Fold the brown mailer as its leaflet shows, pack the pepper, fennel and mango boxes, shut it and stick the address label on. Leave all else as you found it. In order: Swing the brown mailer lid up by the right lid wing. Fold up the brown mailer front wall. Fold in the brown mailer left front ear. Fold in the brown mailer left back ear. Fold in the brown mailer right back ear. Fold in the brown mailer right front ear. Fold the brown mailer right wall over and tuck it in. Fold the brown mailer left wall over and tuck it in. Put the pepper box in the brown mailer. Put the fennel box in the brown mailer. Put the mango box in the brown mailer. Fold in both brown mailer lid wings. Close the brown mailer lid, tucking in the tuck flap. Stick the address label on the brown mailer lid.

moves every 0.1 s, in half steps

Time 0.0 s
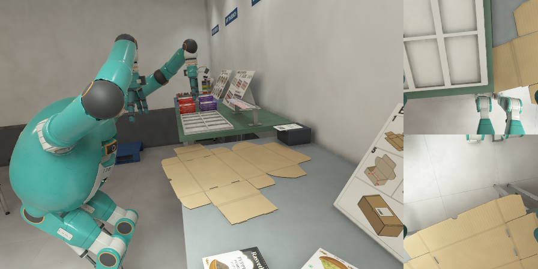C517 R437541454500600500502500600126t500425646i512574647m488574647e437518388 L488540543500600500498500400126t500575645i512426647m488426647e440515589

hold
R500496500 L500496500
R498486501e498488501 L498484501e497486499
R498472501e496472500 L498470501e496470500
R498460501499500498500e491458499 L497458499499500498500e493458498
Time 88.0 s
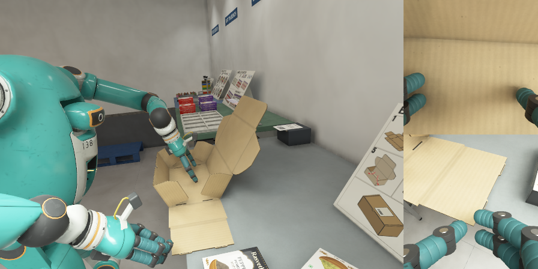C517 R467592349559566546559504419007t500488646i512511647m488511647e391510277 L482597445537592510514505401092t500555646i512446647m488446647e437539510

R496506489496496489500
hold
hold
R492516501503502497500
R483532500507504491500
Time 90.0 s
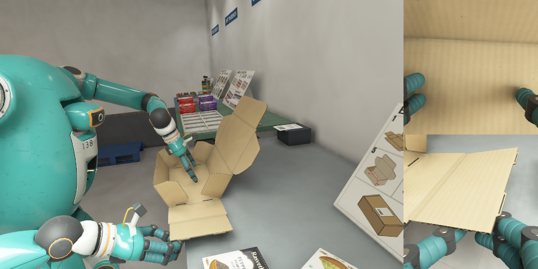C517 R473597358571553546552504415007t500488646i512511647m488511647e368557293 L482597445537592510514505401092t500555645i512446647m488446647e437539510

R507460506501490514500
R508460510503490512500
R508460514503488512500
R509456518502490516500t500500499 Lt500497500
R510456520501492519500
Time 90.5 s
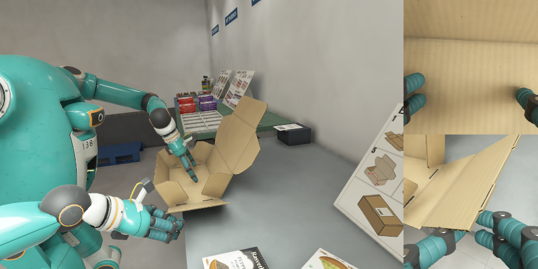C517 R473586362559561553559513420007t500487646i512511647m488511647e381544284 L482597445537592510515505401092t500555646i512446647m488446647e437539510

R511454523502492521500
R510454526503492525500 Lm500511501
R508454531503494525500 Lt500497501
R507458534502494523500
R504474522501496514500
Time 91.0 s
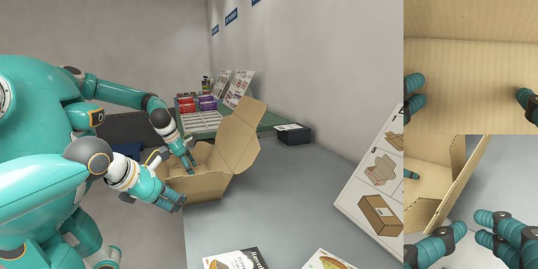C517 R474574369541570558560527425007t500488645i512511647m488511647e398534282 L482597445537592510515505401092t500555645i512446647m488446647e437539510

hold
R500502500501500502500t500500501
Lm500510501
R503498503501500502500t500495501i500505500m500505500
R507486519502500510500t500485500i500513500m500513500
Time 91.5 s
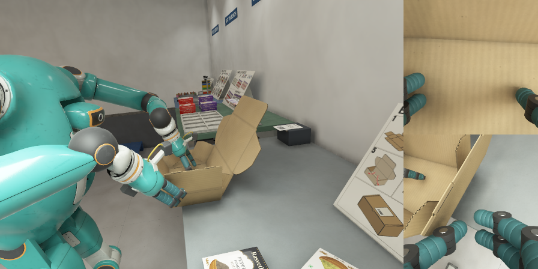C517 R474572370539571559560529426008t500487646i512512647m488512647e400533282 L482597445537592510515505401092t500555646i512446647m488446646e437539510

R509472535504498520500t500477499i500520500m500520500
R509468546506498526500t500475498 L497520503499500503500
R507470551506500526500t500480498
R506476554505502524500t500487499 Lt500497500
R506484554504502520500
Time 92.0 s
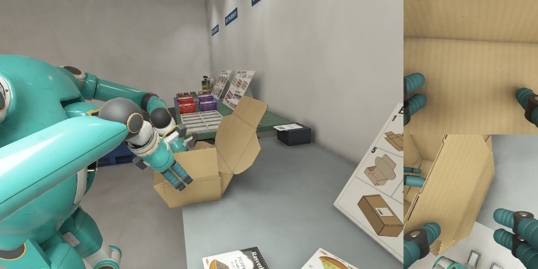C517 R475565383523575562553544427055t500459644i512531647m488531647e417534288 L482597445537592510515505401092t500555646i512446647m488447646e437539510

R507492540501504513500t500497500 Lm500509502
R508498520500504506500t500501501
R504504494502500499500t500503501
R501510470500496496500t500505501
R503518452497496488500t500506501
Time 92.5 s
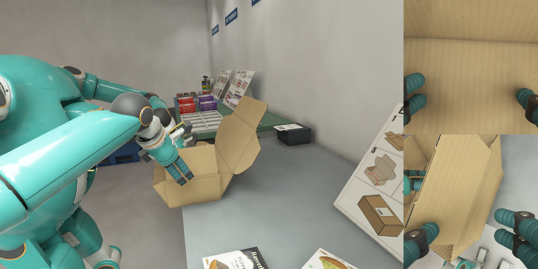C517 R476565385520576562550547427055t500460645i512532647m488532647e420535290 L482597445537592510515505401092t500555645i512446647m488447647e437539510

R505522442496498480500t500506501 Lm500508502
R506526439495498476500t500505501
R503532443493500477500t500504501
R503538452495504476500t500503500 Lm500508501
R499542460497506475500t500501500
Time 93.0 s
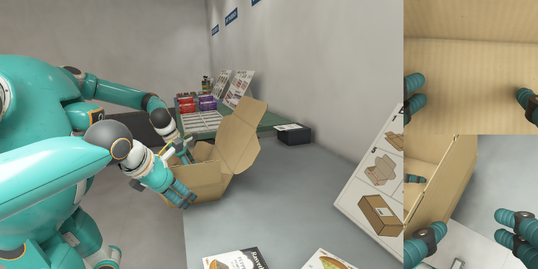C517 R477572370535572560559533426047t500468646i512532647m488532647e404532283 L482597445537592511515505401092t500555645i512446647m488446647e437539510

R498542462497506475500 Lt500498501
R498544462497506475500t500499500
R498544462497506475500 Lm500507501
R499542464495506476500
R499532475497504482500
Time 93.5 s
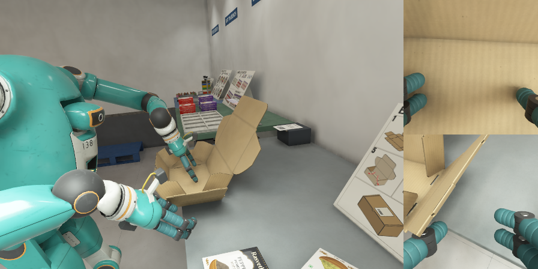C517 R477584359554563555560516422047t500467646i512532647m488532647e387538282 L482597445537592510515505401092t500555646i512446647m488447647e437539510

R497520488498502490500
R499510496499502496500 Lm500506501
hold
Lt500498500
hold
R501500497
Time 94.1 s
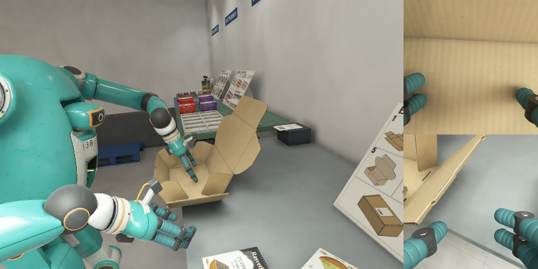C517 R477586357558561554560513421048t500467646i512532647m488532647e383540283 L482597445537592510515505401092t500555646i512446647m488446646e437539510

R494496479
R488486459501502502500
R490464463497512514500 Lm500505502
R497444482493524526500
R507436506491530532500
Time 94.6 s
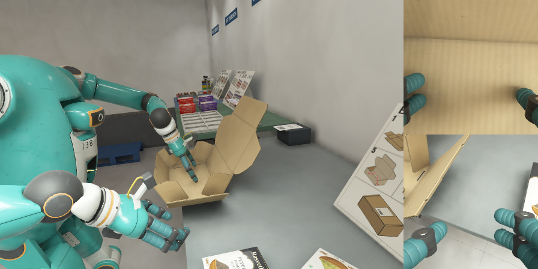C517 R475579350556568547551517415048t500467646i512532647m488532647e382530279 L482597445537592510515505401092t500555645i512446647m488446647e437539510

R514436525489532532500e591460496
R518446534490526530500e608444501 Lm500505501
R520460535491522525500e604452508
R521466537492520524500e603482522 Lt500499500
R525472546494514522500e605526538
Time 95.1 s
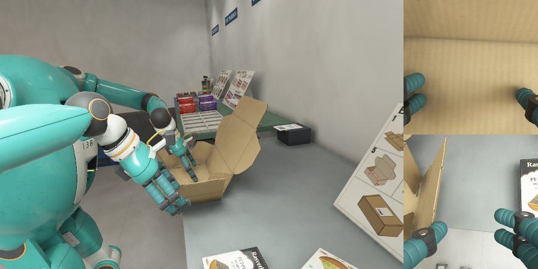C517 R478566358545585528525518405047t500467646i512532647m488532647e408521282 L482597445537592510515505401092t500555645i512446647m488446647e437539510

R530486559497506520500e605546549
R533490567497502519500e605538560 Lt500499501
R538492575495500519500e612532576 Lm500504501
R547492593494498524500
R554504599495488521500
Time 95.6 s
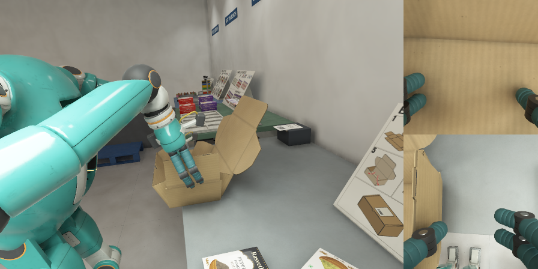C517 R487563377527594522519518403047t500467646i512532647m488532647e438531301 L482597445537592510515505401092t500555646i512446647m488446647e437539510

R562520592496472512500t500499499
R556530571498464505500
R540526547501468502500
R525518527502480499500
R513508510501492497500
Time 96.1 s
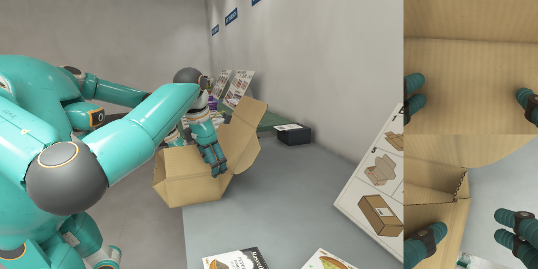C517 R498569394515595526542518411047t500468645i512532647m488532647e452534318 L482597445537592510515505401092t500555646i512446647m488446646e437539510

Rt500499501 Lm500503501
hold
Rt500498501
R503500492 Lt500500499
R503498475
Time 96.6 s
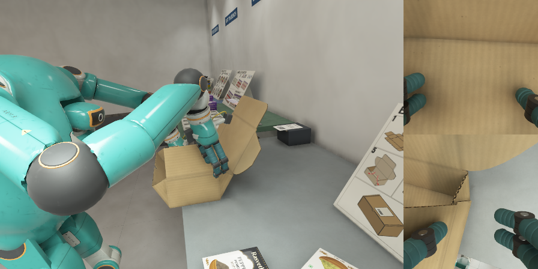C517 R499569394516595526543517411048t500467645i512532647m488532647e452534318 L482597445537592510515505401092t500555646i512446647m488446646e437539510

R505496453
R505492431
R505492421 Lt500500501
R506496418
R508494417t500501500
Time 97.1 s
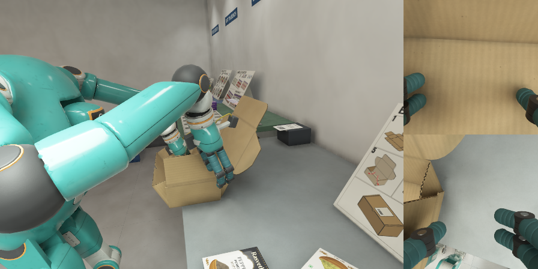C517 R500567376516595527543518411049t500466646i512532647m488532647e444530306 L482597445537592510515505401092t500555645i512446647m488446646e437539510

R508490417e465484460 Lm500502502
R505474431
R500450457
R496436491
R494440528 L497520503
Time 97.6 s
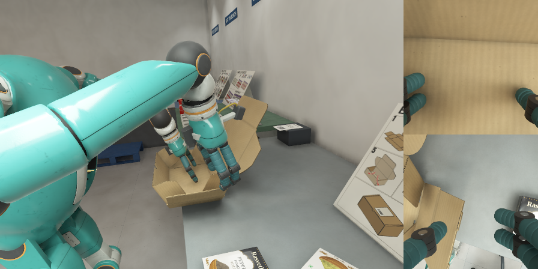C517 R501557361516595527543518411048t500467646i512532647m488532647e438523298 L482597445537592510515505401092t500555646i512446647m488446647e437539510

R490458558
R489480575 Lm500502501
R489496582498502501500
R488504584498506501500
R487510582495512498500 Lt500501500
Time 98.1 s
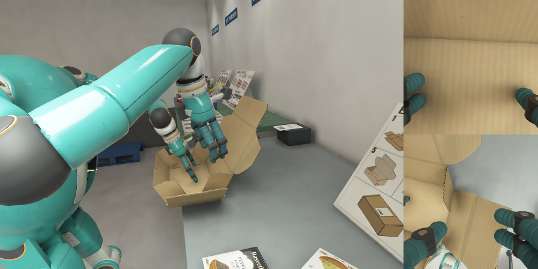C517 R497551380516595525541517410048t500467646i512532647m488532647e449523309 L482597445537592510515505401092t500555646i512446647m488446647e437539510

R487518581490520495500
R488518573488524496500 Lm500502500
R490516558490520497500
R494512535495514498500
R498506512497506499500e506494510
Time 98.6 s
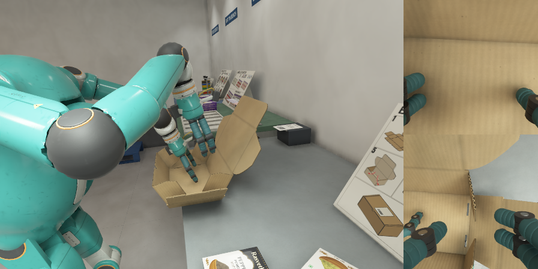C517 R494555397523596513525507403048t500467646i512532647m488532647e458525323 L482597445537592510515505401092t500555645i512446647m488446646e437539510

Lm500501501
hold
hold
R505512502t500501500i500499500m500499500 Lt500501500
R510526503503498501500t500508499i500494499m500494499
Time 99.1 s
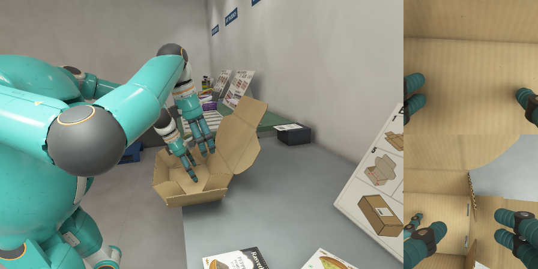C517 R494556397523596513524507403048t500467646i512532647m488532647e458524323 L482597445537592510515505401092t500555645i512446647m488446646e437539510

R512540502503494501500t500504500i500496500m500496500
R514546503503494501500t500507499i500495499m500495499
R515550505503494501500t500514496i500488498m500488498 Lt500502501
R515552505503494501500t500503500i500498500m500498500
R517552504502494499500t500497501i500501501m500501501 Lm500501502
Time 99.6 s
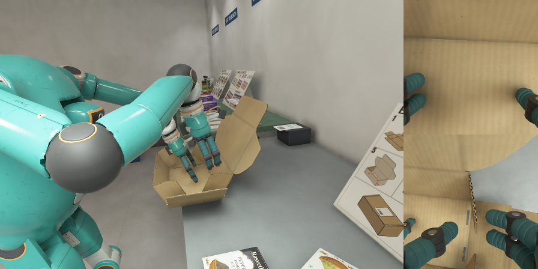C517 R497568398521596516529510405025t500480643i512522645m488522645e456530322 L482597445537592510514504401092t500555646i512446647m488446646e437539510

R517552504504494499500 Lt500502500
R514552503504494500500
R514550503503494501500
R512542504503496501500 Lm500501501
R508530503502496499500
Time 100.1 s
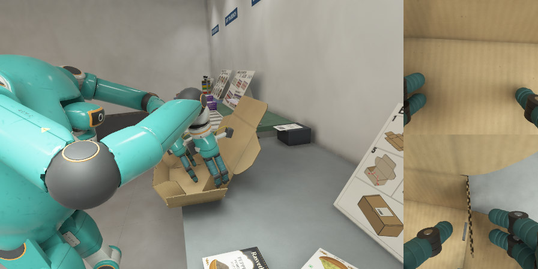C517 R501581399520596520534513407036t500473645i512526647m488526647e454536323 L482597445537592510515505401092t500555646i512446647m488446647e437539510

R504516500
Lt500503499
hold
Lm500501500
Rt500504500i500495500m500495500
Rt500505500
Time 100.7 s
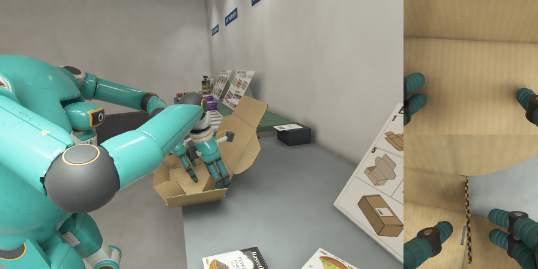C517 R501583400520596521535513407035t500473645i512526647m488526647e453537323 L482597445537592510515505401092t500556645i512446647m488446646e437539510

Ri500494500m500495500 Lm500500501
Rt500505500i500494500m500495500 Lm500500501
Rt500505500i500495500m500495500
R503502501t500505500i500494500m500495500
Rt500505500i500494500m500495500
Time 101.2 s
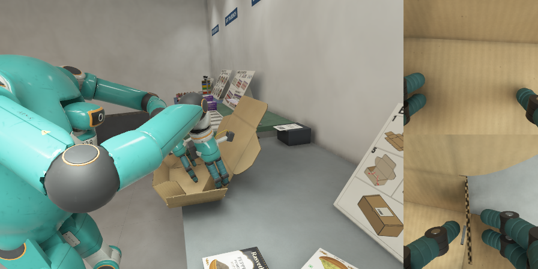C517 R501583400520596521535513407019t500481645i512517647m488518647e453537323 L482597445537592510515505401092t500556645i512446647m488446646e437539510

Rt500505500i500494500m500495500
Rt500505500i500494500m500495500 Lt500502501
Rt500505500i500494500m500494500
Rt500505500i500494500m500494500 Lm500500501
Rt500505500i500494500m500494500 Lm500500501
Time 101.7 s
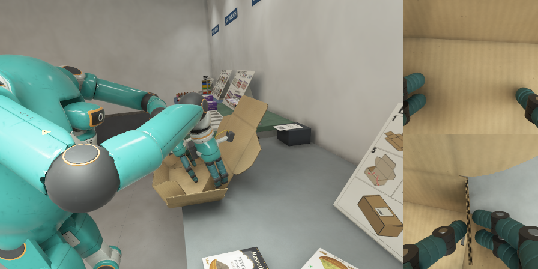C517 R501583400520596521535513407004t500488645i512509647m488511647e453537323 L482597445537592510514504401092t500555646i512446647m488446646e437539510

Rt500505500m500494500
Rt500501500i500498499m500499499
Rt500509496i500492496m500493497
Rt500517490i500485492m500487493
Rt500523486i500481490m500482491 Lt500503499
hold
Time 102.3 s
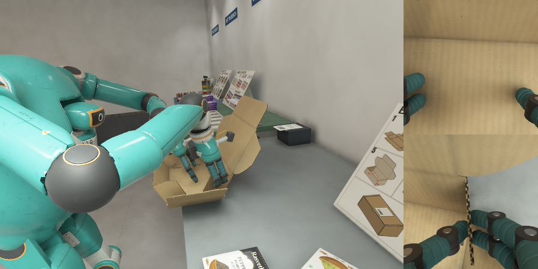C517 R501583400520596521535513407000t500492645i512506646m488507646e453537323 L482597445537592510514504401092t500555646i512446647m488446646e437539510

Ri500481490m500482491
Rt500521488
hold
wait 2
R501498502501500502500 Lm500499501
R501496502
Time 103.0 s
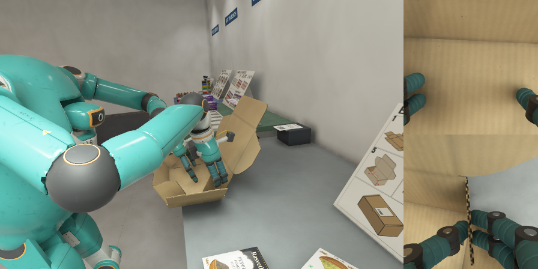C517 R501583400519596521535513407000t500492645i512506646m488506646e453537323 L482597445537592510515505401092t500555645i512446647m488446646e437539510

hold
Lm500499502
Lt500503501
hold
R498498501499500498500 Lm500499501
R494500502498502494500 Lt500503500
R490502502496504491500 Lt500501500i500501500m500497500
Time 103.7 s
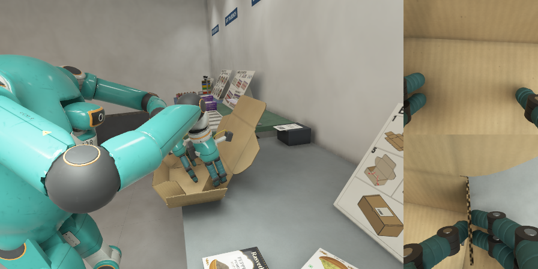C517 R500583400523595519534511407000t500492645i512506646m488506646e453537323 L482597445537592510514505401092t500555646i512446647m488446647e437539510

R486504501497506488500 Lt500496500i500503500m500501500
R481506501497508486500 Lt500493500i500506500m500503500
R480508504495508487500 Li500505500
R480512504495508487500 Lt500496500i500502500
R480514504497508486500 Lt500497500i500499500
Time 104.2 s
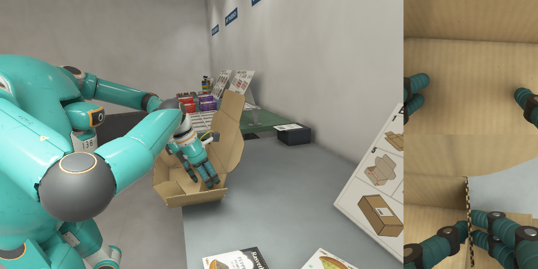C517 R496584400537592514528503404000t500492644i512506646m488506646e452539321 L482597445537592510514504401089t500554646i512451647m488444646e437539510

R480516504499508487500 Lt500498500i500497500m500504500
R482518503499508487500 Lt500499500
R484520502498508490500 Lm500503500
R484520504497508493500 L498518505t500499500i500498500m500502501
R488518503499504496500 Lt500499500
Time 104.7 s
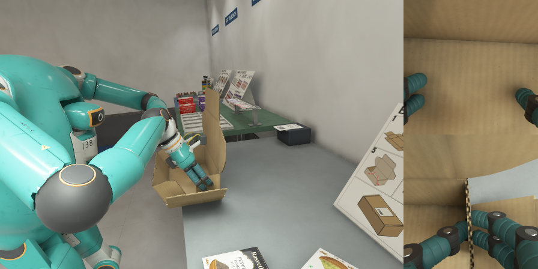C517 R492586401550586510520500402000t500492644i512506646m488507646e449543321 L482597445537592509514504401091t500555645i512448647m488445645e437539510

hold
R500512500499500503500 Lt500500501
hold
Li500499500
L497504503t500502500i500497500m500499501
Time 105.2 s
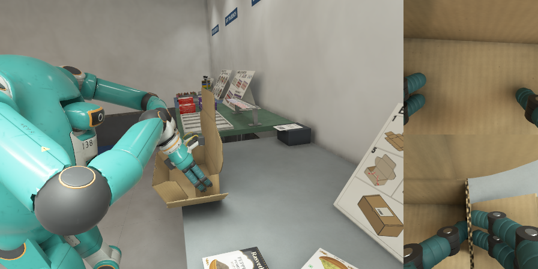C517 R492586401550586510520500402000t500492644i512506646m488507646e449544321 L482597445537592509514504401092t500555646i512447647m488446646e437539510

L497478503t500505502i500490501m500492502
L498440505496498501500t500514501i500487501m500487502
L496402506488494503500t500518500i500486501m500486501e503464525
L487400511476488505500i500489499m500489499
L479418519464482508500t500508499i500492499m500493499
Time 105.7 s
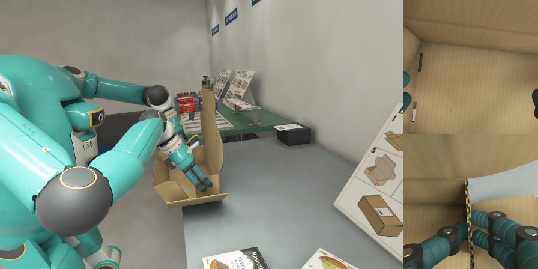C517 R492586400550586510520500402000t500492644i512506646m488507646e449544321 L479577447534594499521492403126t500574646i512430647m488429647e437533516

L475436523459478510500t500503499m500496499
L475444523454478509500t500501500
Ri500482492m500481490 L476450520455478511500
L478456520456478515500
L486470518461478520500
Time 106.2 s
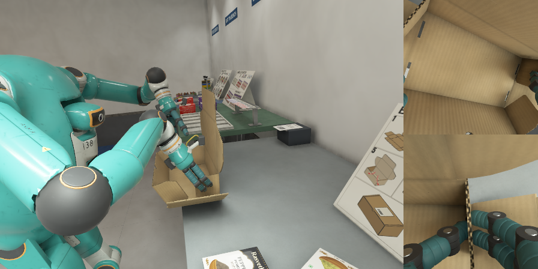C517 R492586401550586510520500402000t500492644i512506646m488507646e449544321 L472563452528590467543458420126t500576646i512426647m488426647e424533532

L494488517463478525500
L498500516465478531500
L500506515466478533500
L501506514468478532500
L500508515468478532500
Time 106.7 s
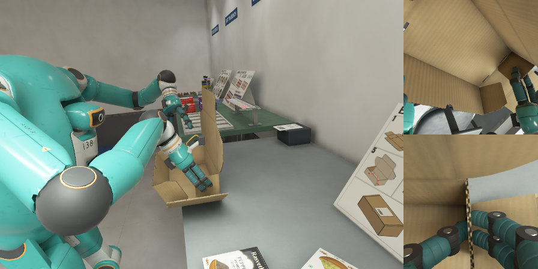C517 R492586401550586510520500402000t500492644i512506646m488507646e449544321 L471562455514581443571452448126t500576646i512426647m488426647e414539538

L500508515466480533500
L500508515466480533500
L500508515468478532500
L500508515468478532500
L499508513466480533500
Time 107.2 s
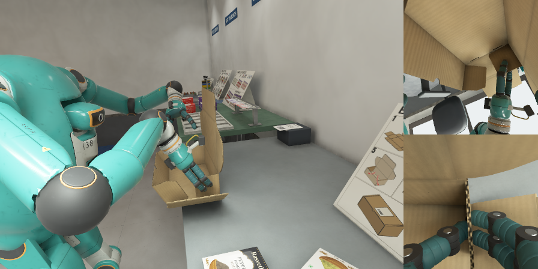C517 R492586401550586510520500402000t500492644i512506646m488507646e449544321 L470564459506562422591465479126t500576646i512426647m488426647e405546540

L499508513466480533500
L497510514468480532500
L497510514468478532500e463538493
L499508513466478533500e461538489
L497508514466480533500e461536489
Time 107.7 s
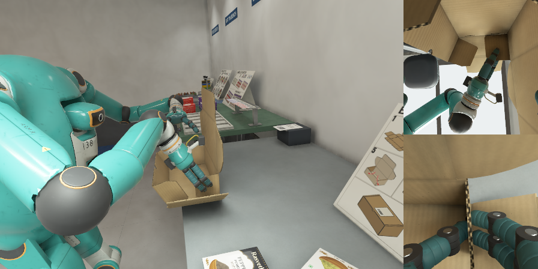C517 R492586401550586510520500402000t500492644i512506646m488507646e449544321 L469565463508535407600493506126t500576646i512426647m488426647e396556538

L500522511470482529500
L499550503477484524500
L501560497484490515500
L501554497
L501540497
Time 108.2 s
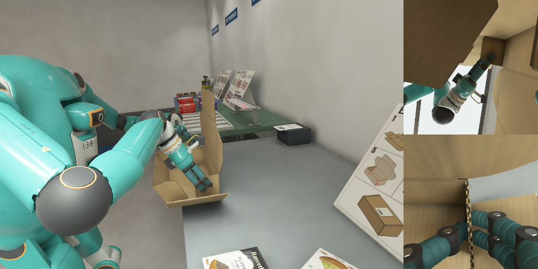C517 R492586401550586510520500402000t500492644i512506646m488507646e449544321 L469577463513522403598509515126t500576646i512426647m488426647e389565534

L501530497
L502518499
hold
hold
Rt500516492i500487495m500485492
Rt500506498i500495499m500495498 Lt500499499
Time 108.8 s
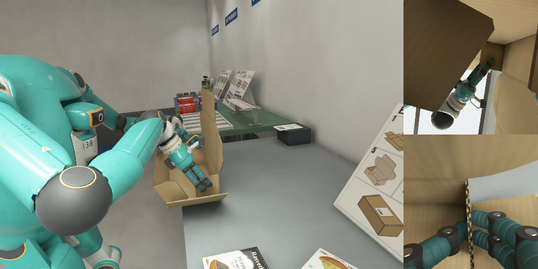C517 R492586401550586510520500402000t500492644i512506646m488507646e449544321 L469579463513522403598509515126t500576646i512425646m488426647e389566533

Rt500499500i500501500m500501500 Li500502500
Rt500498500i500502500m500502500
Rt500497500i500503500m500503500 Li500502501
Rt500496500i500504500m500504500
Rt500486500i500513500m500513500 Lt500501500
